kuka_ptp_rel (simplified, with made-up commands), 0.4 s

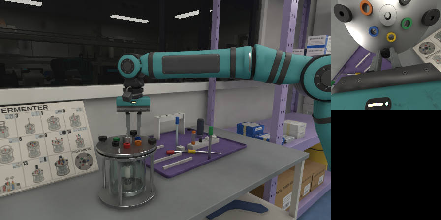R joints -36 17 76 0 87 66, 682 452 990, 0 0 -100, 50 86 0, 23. Base. Camera 18 842 1212, 77 -61 -19, -62 -78 2

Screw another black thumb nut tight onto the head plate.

GRIP(0.0)
